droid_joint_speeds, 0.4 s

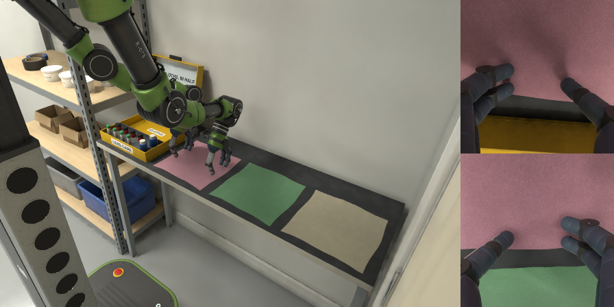R joints -3 16 60 1 -115 2, 477 -202 24, 1 0 -100, 100 1 1, 50, tips 0 -34 146, 12 33 147, -12 33 146. L joints -26 29 40 17 -104 25, 478 -10 23, 1 0 -100, -100 0 -1, 50, tips 0 34 145, 12 -32 147, -12 -32 147. Torso joints 779. Base. Camera -287 -809 718, 68 49 -54, 59 -80 2

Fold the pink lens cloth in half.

[0.00, 0.01, -0.02, 0.00, 0.01, 0.00, 0.60, 0.000, 0.000, 0.000, 0.000, 0.000, 0.000, 0.000, 0.000, 0.000, 0.01, 0.01, -0.02, 0.01, 0.01, -0.01, 0.60, 0.000, 0.000, 0.000, 0.000, 0.000, 0.000, 0.000, 0.000, 0.000, 0.000, 0.000, 0.000, 0.000]
